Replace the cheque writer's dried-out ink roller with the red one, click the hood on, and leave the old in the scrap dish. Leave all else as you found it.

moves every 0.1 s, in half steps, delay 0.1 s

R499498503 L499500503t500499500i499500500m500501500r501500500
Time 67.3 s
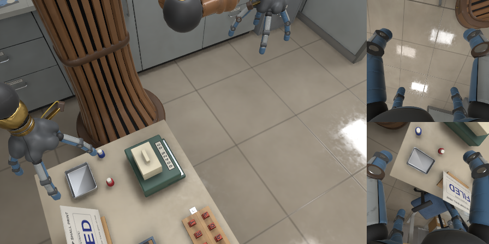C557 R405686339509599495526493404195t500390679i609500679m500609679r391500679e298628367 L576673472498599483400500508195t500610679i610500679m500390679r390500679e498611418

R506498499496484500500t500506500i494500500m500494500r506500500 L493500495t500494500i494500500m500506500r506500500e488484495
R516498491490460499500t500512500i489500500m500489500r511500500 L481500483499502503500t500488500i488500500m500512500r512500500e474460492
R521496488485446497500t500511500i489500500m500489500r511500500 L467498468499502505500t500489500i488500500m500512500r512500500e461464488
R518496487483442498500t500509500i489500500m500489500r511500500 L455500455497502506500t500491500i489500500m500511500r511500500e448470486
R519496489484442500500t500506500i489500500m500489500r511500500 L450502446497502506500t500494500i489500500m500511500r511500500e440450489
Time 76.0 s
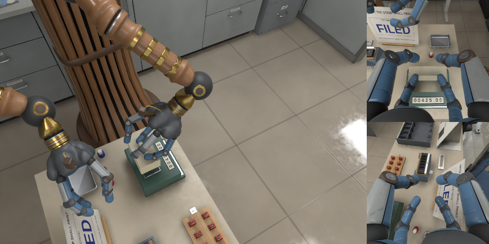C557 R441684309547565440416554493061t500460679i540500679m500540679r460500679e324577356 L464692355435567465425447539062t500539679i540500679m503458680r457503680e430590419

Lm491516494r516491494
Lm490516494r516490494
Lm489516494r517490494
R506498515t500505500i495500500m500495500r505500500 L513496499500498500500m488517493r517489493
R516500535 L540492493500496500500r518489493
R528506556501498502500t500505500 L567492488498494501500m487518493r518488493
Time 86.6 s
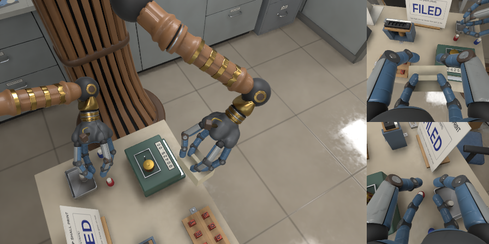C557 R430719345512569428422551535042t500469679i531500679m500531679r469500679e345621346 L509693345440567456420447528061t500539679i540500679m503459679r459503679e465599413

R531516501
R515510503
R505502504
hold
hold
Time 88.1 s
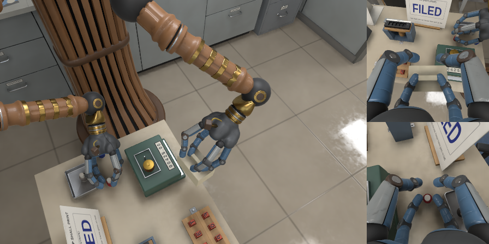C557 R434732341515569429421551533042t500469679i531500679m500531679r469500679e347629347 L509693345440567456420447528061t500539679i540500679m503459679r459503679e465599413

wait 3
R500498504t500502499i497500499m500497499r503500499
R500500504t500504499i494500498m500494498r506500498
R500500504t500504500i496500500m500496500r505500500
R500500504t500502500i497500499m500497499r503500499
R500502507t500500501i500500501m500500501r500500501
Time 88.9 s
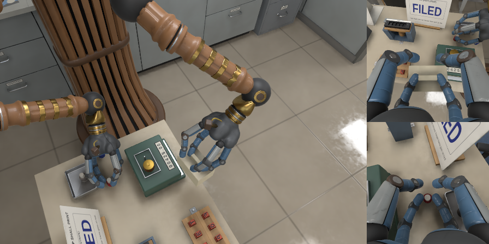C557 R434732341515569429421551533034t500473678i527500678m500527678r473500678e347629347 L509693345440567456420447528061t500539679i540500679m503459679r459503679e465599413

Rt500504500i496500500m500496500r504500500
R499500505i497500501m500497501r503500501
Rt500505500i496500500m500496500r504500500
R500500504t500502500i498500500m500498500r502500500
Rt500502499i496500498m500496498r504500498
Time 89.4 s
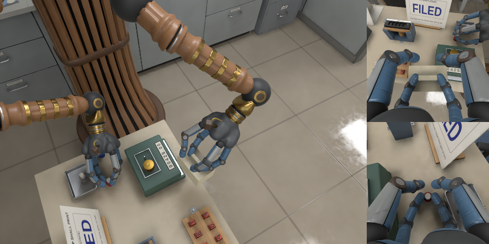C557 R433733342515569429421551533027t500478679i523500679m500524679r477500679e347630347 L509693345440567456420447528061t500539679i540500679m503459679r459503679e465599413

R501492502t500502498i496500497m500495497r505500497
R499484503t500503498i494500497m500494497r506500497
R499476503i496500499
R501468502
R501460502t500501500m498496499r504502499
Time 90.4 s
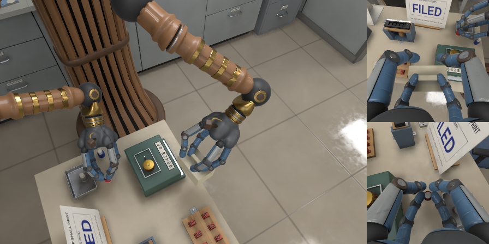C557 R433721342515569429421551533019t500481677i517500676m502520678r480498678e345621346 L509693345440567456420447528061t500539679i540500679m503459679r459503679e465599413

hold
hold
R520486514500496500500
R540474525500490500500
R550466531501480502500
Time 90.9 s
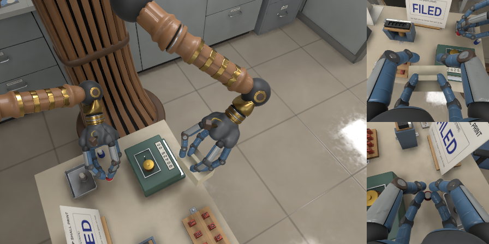C557 R438718344517569430420551531019t500481677i517500676m502520678r480498678e349620345 L509693345440567456420447528061t500539679i540500679m503459679r459503679e465599413

R553462531501470502500
R553462531503464501500
R550464531503464501500e501452497
R549464529503464501500e503454501 Le507502500
R553468531503466501500e509456499
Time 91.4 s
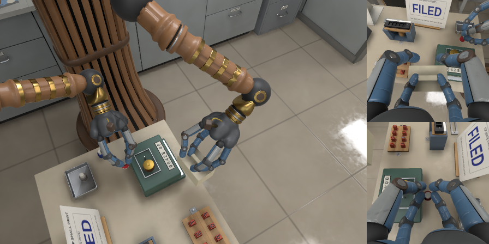C557 R453708353537571440413550505019t500481677i517500676m502520678r480498678e353607344 L509693345440567456420447528061t500539679i540500679m503459679r459503679e466598413

R557478534503472501500
R559488533503478501500
R546502527501486502500
R530510520
R513510511
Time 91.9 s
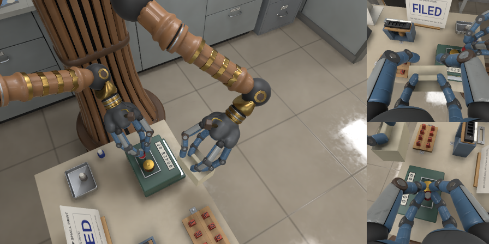C557 R466707360545572447413548491019t500481677i517500676m502520678r480498678e362604344 L509693345440567456420447528061t500539679i540500679m503459679r459503679e466598413

hold
hold
hold
hold
hold
R501500502
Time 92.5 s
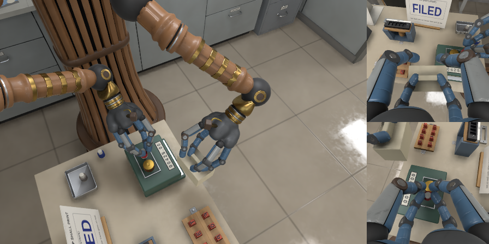C557 R467707360546572448413548491019t500481677i517500676m502520678r480498678e362605344 L509693345440567456420447528061t500539679i540500679m503459679r459503679e466598413

R501504502499502498500
R500506504
R500508504500500500500
R499510503
R499510503
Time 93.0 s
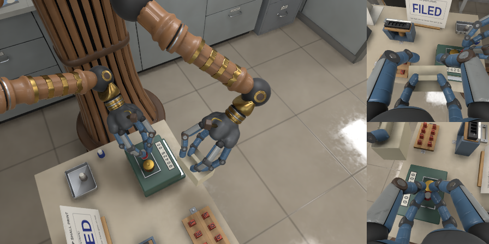C557 R467710360546572447413549491019t500481677i517500676m502520678r480498678e362607344 L509693345440567456420447528061t500539679i540500679m503459679r459503679e466598413

R502508503
R502508503
R499508503
R499508503
R501508502
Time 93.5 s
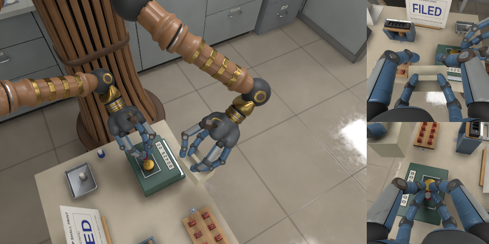C557 R467713360546572447413549491019t500481677i517500676m502520678r480498678e363610344 L509693345440567456420447528061t500539679i540500679m503459679r459503679e466598413

R501510502
R500510504
R500508504
R500508504
R500508504
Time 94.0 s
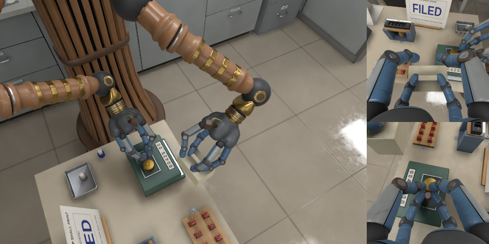C557 R467716360546572447413549491019t500481677i517500676m502520678r480498678e363612344 L509693345440567456420447528061t500539679i540500679m503459679r459503679e466598413

hold
R501500502
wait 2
R499496503
R499494503t500498501i502500501m498499499r501503499
R501492502t500494502i507500502m498504501r496502501
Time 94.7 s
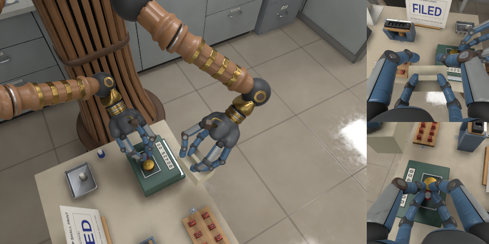C557 R467716360546572447413549491019t500481677i517500676m502520678r480498678e363612344 L509693345440567456420447528061t500539679i540500679m503459679r459503679e466598413

R500490504t500494502i508500502m498505501r495502501
R499486505t500490501i512500502m498510501r489502501
R495480507m499509500
R493470511m500506500r494501500
R493464511r498500500
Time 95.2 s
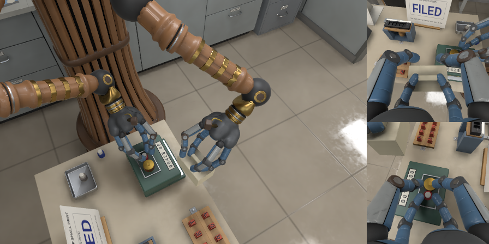C557 R466712361546572447413549491040t500470679i529500679m500530679r470500679e362609344 L509693345440567456420447528061t500539679i540500679m503459679r459503679e466598413

R493462511
R493468509
R497482506
hold
R502498503
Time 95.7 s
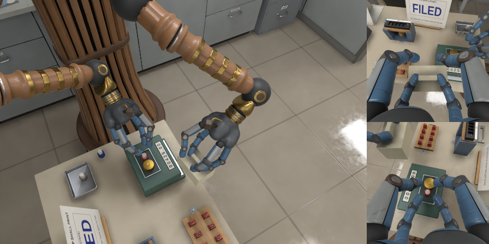C557 R464705363546572447413549491042t500470679i530500679m500531679r469500679e361604344 L509693345440567456420447528061t500539679i540500679m503459679r459503679e466598413

hold
R499496498
R491490480499500498500
R481482460 L496498505
R472474440498502497500e437470507 L471496510501502497500
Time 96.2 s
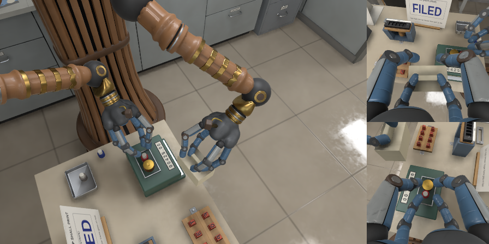C557 R462703358546571447414549491042t500470679i530500679m500531679r469500679e356600344 L509693345440567456420447528061t500539679i540500679m503459679r459503679e465598413

R466466427496504498500e432462510 L444492515501506497500
R463462422496504498500 L419490520501508497500
R466460422496502498500 L403492524502512496500
R467460424495502496500 L397492526504512495500
R466460422495504496500 L397492526504512495500
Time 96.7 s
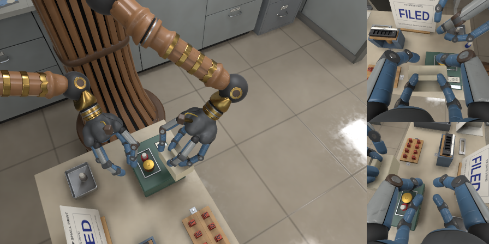C557 R453693336546568443415552492042t500470679i530500679m500531679r469500679e338588349 L486692350439570462421450534061t500539679i540500679m503459679r459503679e444593415

R466462422495504496500 L398500527502512496500e422486518
R466464422 L404512526501510497500e430494518
R468470426498502497500 L434536518502506499500e457518509
R470476434498502497500 L464556510e484534500
R478486446496502498500 L487554505e501538495
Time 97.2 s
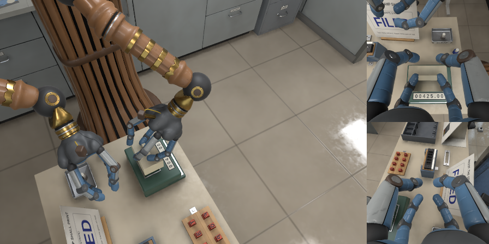C557 R443685314547565440416554493042t500470679i530500679m500531679r469500679e326578355 L465699355439572467422451538060t500539679i540500679m503459679r459503679e428594419

R484492461 L498536504e506530494
R492494482 L503518505e505516497
R496496498 Le508504498
hold
hold
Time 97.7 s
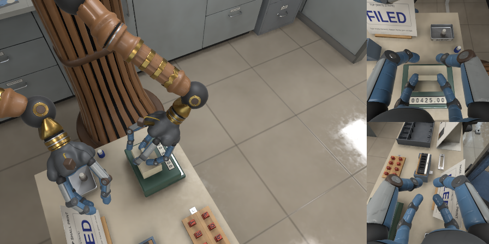C557 R441684308547564439416554493042t500470679i530500679m500531679r469500679e323578356 L465704355439572467422451539060t500539679i540500679m503459679r459503679e429597418

L499498503
hold
hold
hold
L501500502
L504502500503498501500
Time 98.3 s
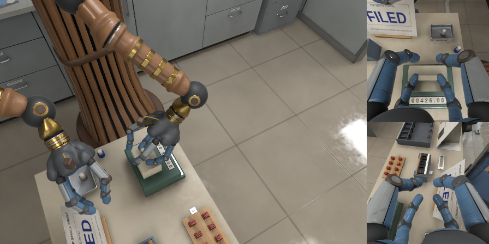C557 R441684308547564439416554493042t500470679i530500679m500531679r469500679e323578356 L465704355439572467422451538060t500539679i540500679m503459679r459503679e429597418

L504506500
L501508502
L499508503
L499508503
L500510504
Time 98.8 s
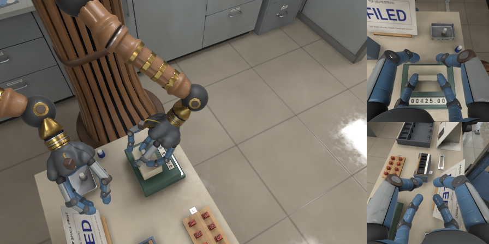C557 R441684308547564439416554493042t500470679i530500679m500531679r469500679e323578356 L465707355439572468422450537060t500539679i540500679m503459679r459503679e430599417

L502510503
L501510502
L498512501r540470475
L498514501500500500500m470537476r539470475
L497516502m470535478r538469477
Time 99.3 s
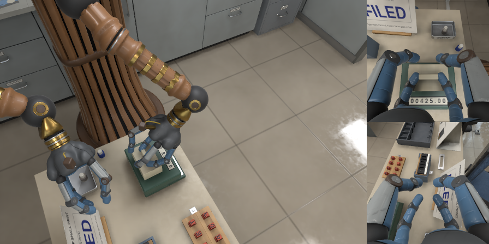C557 R441684309547564439416554493042t500470679i530500679m500531679r469500679e324578356 L466709355439572468421450537054t500539679i540500679m507465676r463509677e430601417

L496516500m469533479
L496518500m468531481r535466479
L494520501m467529482r534465480
L494522501m466527484r532464482
L491524501m464524486r531462483
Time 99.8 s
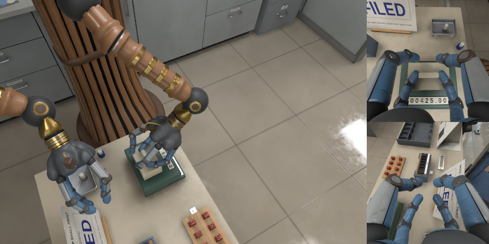C557 R441684309547564439416554493042t500470679i530500679m500531679r469500679e324578356 L466711355439573468421451537048t500539679i540500679m511471674r467515674e431603417

L490526499m464521487r529461484
L488528500m463518489r528459486
L500500500500500500500m461516491r526458487
Lm460513493r523457489
Lm461512492r523458488
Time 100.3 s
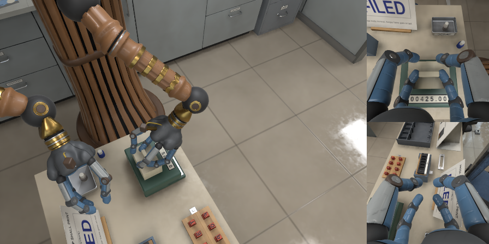C557 R441684308547564439416554493042t500470679i530500679m500531679r469500679e323578356 L467711355440574469421452537048t500539679i540500679m510471675r467516676e430603417

Lm463511492r523459487
Lm463510493r523459488
Lm463508494r522460488
Lm463507494r521460488
L500506500m463506494
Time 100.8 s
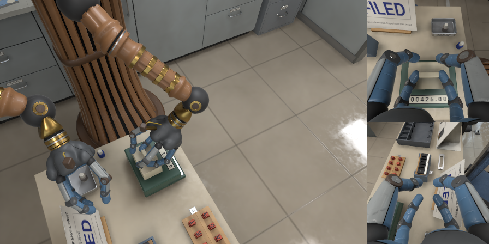C557 R441684309547564439416554493042t500470679i530500679m500531679r469500679e324578356 L467710355440573468421451537050t500539679i540500679m509469676r465513677e430603417

L500498500m463505495r520460489
L501494502m464504495
L503490501m465505495r521464488
L505492501m465507493r523466487
R502498503 Lm466509492r525466485
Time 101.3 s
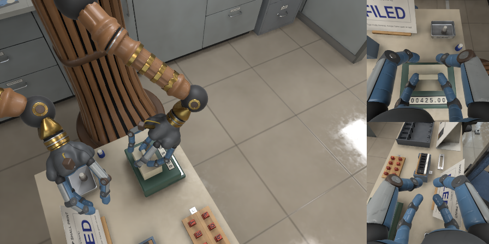C557 R441684308547564439416554493042t500470679i530500679m500531679r469500679e324578356 L465707355439573468421451537060t500539679i540500679m501459680r457504680e429601417

hold
Lm468512492r528468484
Lm468513491
L514498504r529469483
L514492504m468514491r530469483
L514490504r530469482
Lm469516490r532470481
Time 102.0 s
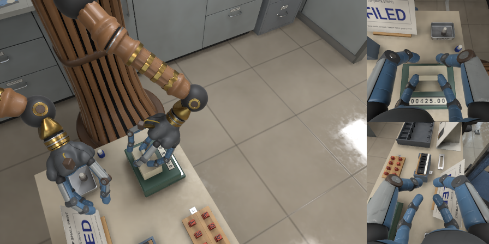C557 R441684308547564439416554493042t500470679i530500679m500531679r469500679e324578356 L465707355439572468422450537063t500539679i540500679m499456680r455501681e429601418

Lm471518489r534471480
Lm471519489r535472480
Lm472520489r536472479
Lm472521488r537472478
Lt500502500i501500500m472520488
Lt500506500i505500500m473516488r533472478
L515496505t500501500i501500500m473520487r537473477
Lt500505500i505500500m473515488r531472478
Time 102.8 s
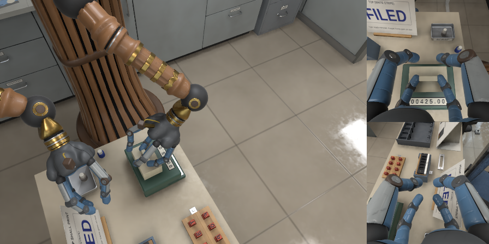C557 R441684308547564439416554493042t500470679i530500679m500531679r469500679e324578356 L465706355438572468422450537067t500542679i542500679m499456680r455500680e429601418

L517496506t500505500i506500500m473512489r529472480
Lt500506500m474512489r528472480
Lm474512490r527473482
Lm475512491
Lt500501500i501500500m475511492r526474483
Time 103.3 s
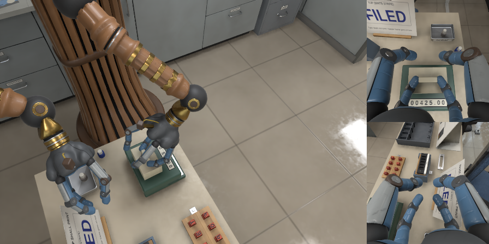C557 R441684308547564439416554493042t500470679i530500679m500531679r469500679e324578356 L464706355438571468422450538075t500548679i548500679m498453677r453498678e429601418

L522494506t500504500i504500500m476508493r523475484
L523492507t500501500i501500500m476509493r525475484
L526486508t500506500i506500500m477503494r519475486
L529480511t500501500i501500500m478506494r522477486e511486498
L536466514t500506500i506500500m479501495r517478488
L537452515m483504495r517478488
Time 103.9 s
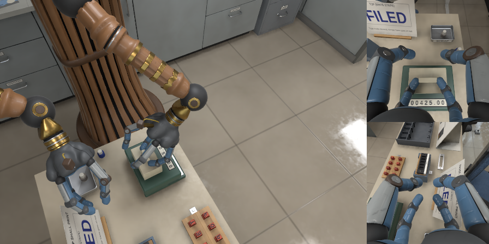C557 R441684308547564439416554493042t500470679i530500679m500531679r469500679e324578356 L465705355438571467422449537086t500553679i553500679m488447677r450494677e430598418

L531436514m507496502r503496497
L530432520m520492506r482519510
L531428521m521492506r479523512e513462502
L534434522m514495503r483519508e519464501
L530446520r491509503e521472500
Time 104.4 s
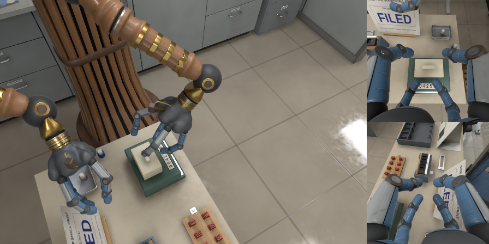C557 R441684308547564439416554493042t500470679i530500679m500531679r469500679e323578356 L475687360440573467421451537093t500557679i557500679m496445679r449494677e432587419

L525460518
L516474511
hold
hold
hold
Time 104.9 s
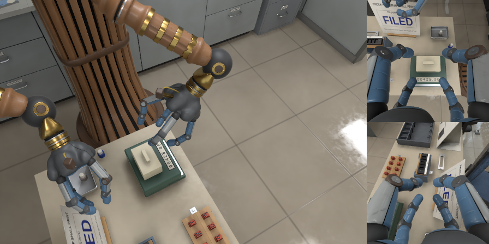C557 R441684308547564439416554493042t500470679i530500679m500531679r469500679e323578356 L480680362440573468421451537094t500557679i557500679m500444679r444499679e433584419

hold
hold
hold
L501498502
hold
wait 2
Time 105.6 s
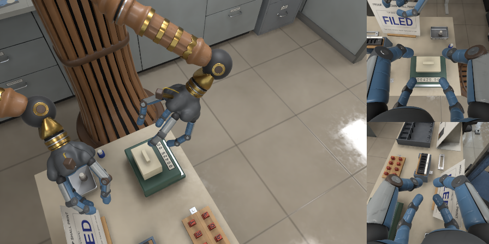C557 R441684308547564439416554493042t500470679i530500679m500531679r469500679e323578356 L479680362440573468421451537094t500557679i557500679m500444679r444499679e434584419

hold
hold
hold
hold
hold
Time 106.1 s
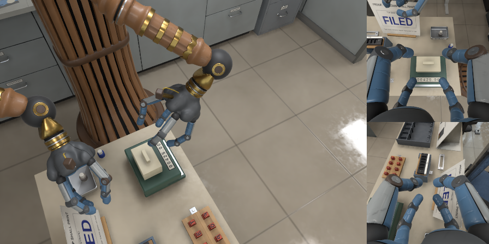C557 R441684308547564439416554493042t500470679i530500679m500531679r469500679e323578356 L479680362440573468421451537094t500557679i557500679m500444679r444499679e433584419

done
